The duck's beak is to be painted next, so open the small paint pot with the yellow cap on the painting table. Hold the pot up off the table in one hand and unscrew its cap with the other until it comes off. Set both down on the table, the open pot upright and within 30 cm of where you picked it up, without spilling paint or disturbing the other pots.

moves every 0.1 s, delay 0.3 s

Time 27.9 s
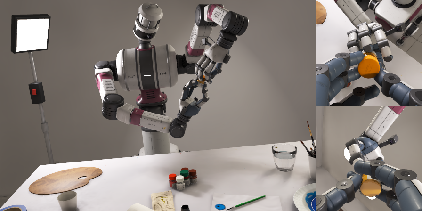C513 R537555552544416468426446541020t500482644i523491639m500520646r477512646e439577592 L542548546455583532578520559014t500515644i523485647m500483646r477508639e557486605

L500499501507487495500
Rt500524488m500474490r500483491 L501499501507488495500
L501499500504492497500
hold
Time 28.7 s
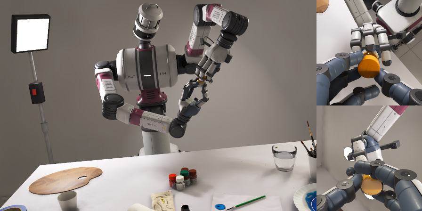C513 R537555552544416468427446541021t500483644i523491639m500522647r477508645e439577592 L542547547455583532567508574014t500515644i523484647m500483646r477508639e555485605

hold
R500500500500500500500
Rm500473488r500485492
hold
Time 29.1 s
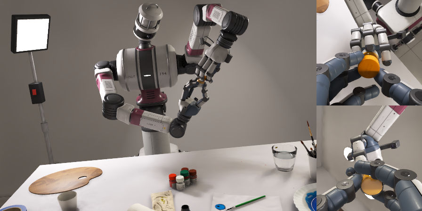C513 R537554552544416468426446541021t500483644i523491639m500522647r477508645e439577592 L542547547455583532567508574014t500515644i523484647m500483646r477508639e555485605

hold
Rt500523489m500477491r500486493 Lt500475487i500523489
Rt500511496m500487496r500493497
R500502501499502502500t500499500m500499500r500501500
Rt500498500i500502500m500501500r500502500
Rt500498500i500503501m500502500r500503500
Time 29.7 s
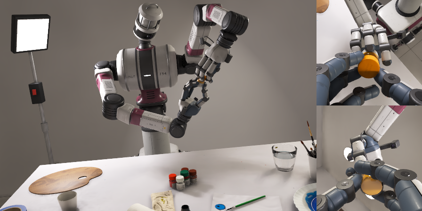C513 R537554552544416468426446540021t500483644i523491639m500522647r477508645e439577592 L542547547455583532567508574014t500515644i523484647m500483646r477508639e555485605

Rt500497500i500505501m500502500r500504500
Rt500491500i500518504m500507499r500515500
Rt500487501i500529506m500513499r500520501
Rt500491500m500508499r500523500
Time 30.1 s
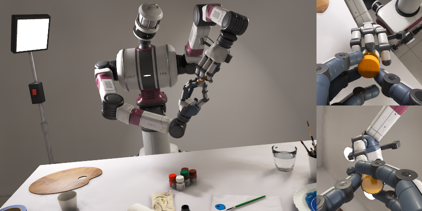C513 R537555552544416468427445542027t500480644i523493639m500525647r477510645e439577592 L542547547455583532567508574014t500515644i523484647m500483646r477508639e555485605

Ri500521504m500502500r500511501
Rt500498500m500496500r500502500
Ri500508500m500495500
Ri500504500
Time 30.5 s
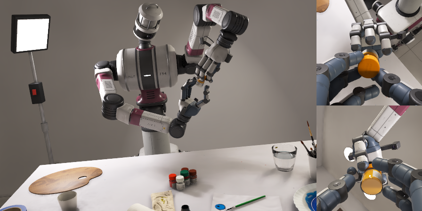C513 R537555552545416468427445542048t500470645i523519645m500535646r477531646e439577592 L542547547455583532566507574014t500515644i523484647m500483646r477508639e555485605

Li500525488m500518493
hold
hold
hold
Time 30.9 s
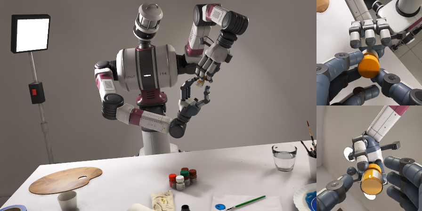C513 R537555552545416468427445542044t500469645i523529646m500530646r477531646e439577592 L542547547455583532566507574014t500515644i523484647m500483646r477508639e555485605

R499503501
R496508503
R496508503
hold
L500500500
hold
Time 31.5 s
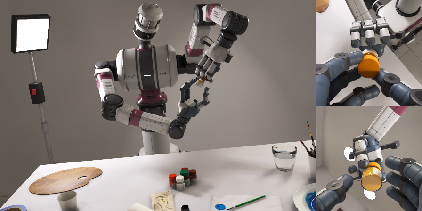C513 R536557553545417468428445542044t500469645i523530646m500530646r477531646e438577592 L542547547455583532566507574014t500515644i523484647m500483646r477508639e555485605

hold
R499501502500498498500t500504500i500495500m500495500r500496500
R499501503500496496500
R501497501500495495500i500496500r500496500
R503492499500496495500i500499500m500499500r500500501
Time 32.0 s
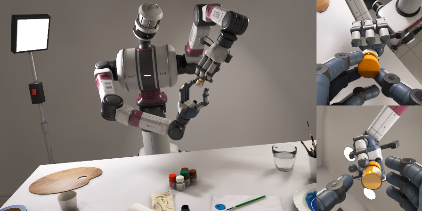C513 R536557553544416468426446541042t500469645i523529646m500529646r477530646e438578592 L542547547455583532566507574014t500515644i523484647m500483646r477508639e555485605

R504491498499497496500t500507499i500497500m500497500r500497500
R503493498t500504500i500495500m500495500r500496500
Rt500504500r500495500
Rt500504501i500495500m500495500r500495500 Lt500476488i500525487
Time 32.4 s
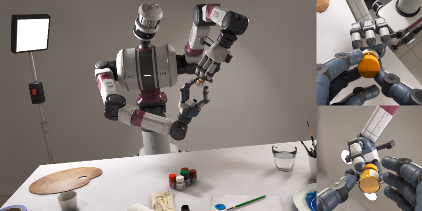C513 R536555553540413471421451537034t500473644i523525646m500525646r477527647e442578593 L542547547455583532566507574014t500515644i523484647m500483646r477508639e555485605

R501500500i500495500m500495500r500495500
Rt500504500i500495500r500495500
Rt500505500i500495500m500501500r500495500
Rt500501500i500495500r500495500
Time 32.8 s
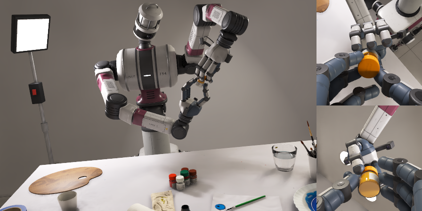C513 R537554553540413472420452536025t500478645i523520646m500520646r477522646e443577593 L542547547455583532566507574014t500515644i523484647m500483646r477508639e555485605

Ri500495500r500495500
Rt500499500i500495500m500499500r500501500
Ri500495500r500501500
Ri500495500
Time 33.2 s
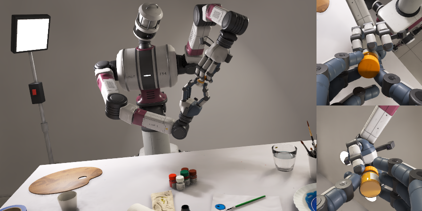C513 R537554553540413472420452536024t500480645i523514647m500521647r477517647e443577593 L542547547455583532566507574014t500515644i523484647m500483646r477508639e555485605

Ri500495500
Rt500502500i500499500r500499500
Rt500508497i500498498m500496498r500495498
Rt500514495i500496498m500492498r500492498
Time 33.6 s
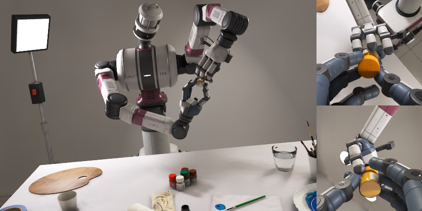C513 R537554553540413472420452536024t500479645i523508647m500521647r477518647e443577593 L542547547455583532566507574014t500515644i523484647m500483646r477508639e555485605

Rt500512496i500496498m500493498r500494498
Rt500502500i500500501m500498500r500499500
Rt500497501i500504502m500501500r500502500
Rt500495500i500506501m500503500r500503500
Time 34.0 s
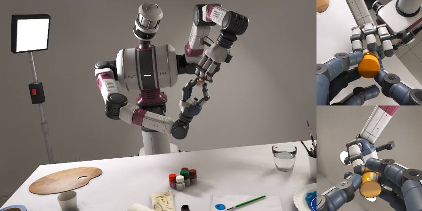C513 R537554553540413472420452536020t500482644i523504645m500520647r477516647e443577593 L542547547455583532566507574014t500515644i523484647m500483646r477508639e555485605

Rt500495500i500506501m500504500r500504500
Rt500494500i500506500m500505500r500505500
Ri500514500m500504500r500505500
Rt500498500i500514500m500501500
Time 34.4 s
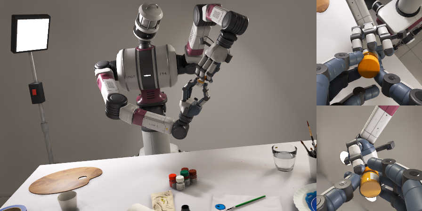C513 R537554553540413472420452536026t500479645i523508646m500522647r477519647e443577593 L542547547455583532566507574014t500515644i523484647m500483646r477508639e555485605

Rm500499500
hold
hold
hold
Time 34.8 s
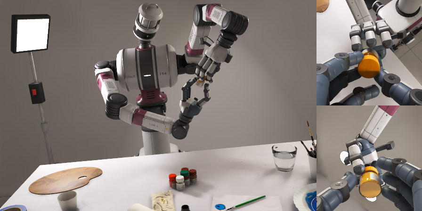C513 R537554553540413472420452536034t500474645i523521646m500526647r477524647e443577593 L542547547455583532566507574014t500515644i523484647m500483646r477508639e555485605

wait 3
R499500499
Rt500505500i500496500m500496500r500495500 Lt500477489i500526487
Rt500506500i500495500m500495500
Rt500506500i500495500m500495500r500495500
Rt500506500i500495500m500495500r500494500
